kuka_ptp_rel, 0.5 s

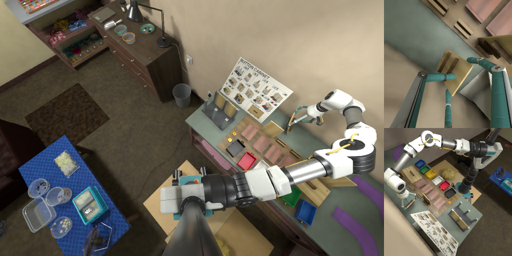R joints -17 113 -24 59 -44 67 89, 405 -765 126, 1 0 -100, 65 76 1, 83, tips 0 17 189, 55 31 200, -55 32 200. Torso joints 330. Base. Camera 84 -28 1032, 36 -2 -93, -9 -100 -1

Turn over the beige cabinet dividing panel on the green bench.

PTP_REL {A1 4.60, A2 -4.82, A3 -3.25, A4 -8.91, A5 1.78, A6 5.10, A7 -8.58}
GRIP(68.2)
